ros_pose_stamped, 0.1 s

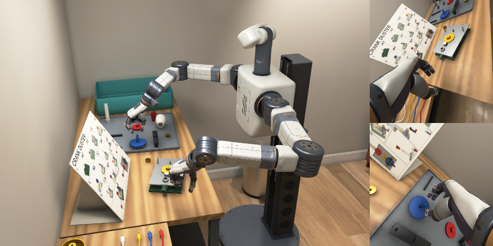R 618 -142 92, 0 0 -100, 100 4 0, 32, tips 15 24 124, 24 70 125, 6 70 125, -10 40 66, -21 39 60. L 489 411 132, 0 0 -100, -64 77 0, 40, tips 15 -20 124, 23 -75 125, 6 -75 125, -10 -41 65, -22 -39 59. Base. Camera 677 1453 926, -16 -88 -45, -98 20 -2
right_pose: {position: {x: 0.6181, y: -0.1419, z: 0.0919}, orientation: {x: 0.693, y: 0.721, z: 0.001, w: 0.002}}
right_gripper: {position: 0.0315}
right_thumb: {thumb_x: 0.0154, thumb_y: 0.0237, thumb_z: 0.1241}
right_index: {index_x: 0.0240, index_y: 0.0700, index_z: 0.1254}
right_middle: {middle_x: 0.0064, middle_y: 0.0704, middle_z: 0.1251}
right_ring: {ring_x: -0.0097, ring_y: 0.0404, ring_z: 0.0663}
right_little: {little_x: -0.0211, little_y: 0.0389, little_z: 0.0598}
left_pose: {position: {x: 0.4888, y: 0.4110, z: 0.1320}, orientation: {x: -0.339, y: 0.941, z: -0.002, w: 0.002}}
left_gripper: {position: 0.0400}
left_thumb: {thumb_x: 0.0148, thumb_y: -0.0196, thumb_z: 0.1242}
left_index: {index_x: 0.0234, index_y: -0.0746, index_z: 0.1251}
left_middle: {middle_x: 0.0062, middle_y: -0.0746, middle_z: 0.1254}
left_ring: {ring_x: -0.0102, ring_y: -0.0407, ring_z: 0.0655}
left_little: {little_x: -0.0215, little_y: -0.0387, little_z: 0.0594}
base: {forward: 0.0000, left: 0.0000, turn_left: 0.000}

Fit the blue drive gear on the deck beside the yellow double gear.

right_pose: {position: {x: 0.6177, y: -0.1414, z: 0.0753}, orientation: {x: 0.693, y: 0.721, z: 0.001, w: 0.002}}
right_gripper: {position: 0.0317}
right_thumb: {thumb_x: 0.0154, thumb_y: 0.0236, thumb_z: 0.1249}
right_index: {index_x: 0.0239, index_y: 0.0707, index_z: 0.1254}
right_middle: {middle_x: 0.0064, middle_y: 0.0700, middle_z: 0.1251}
right_ring: {ring_x: -0.0098, ring_y: 0.0405, ring_z: 0.0663}
right_little: {little_x: -0.0213, little_y: 0.0393, little_z: 0.0595}
left_gripper: {position: 0.0402}
left_thumb: {thumb_x: 0.0149, thumb_y: -0.0194, thumb_z: 0.1242}
left_index: {index_x: 0.0234, index_y: -0.0747, index_z: 0.1251}
left_middle: {middle_x: 0.0061, middle_y: -0.0747, middle_z: 0.1254}
left_ring: {ring_x: -0.0103, ring_y: -0.0407, ring_z: 0.0653}
left_little: {little_x: -0.0214, little_y: -0.0389, little_z: 0.0586}
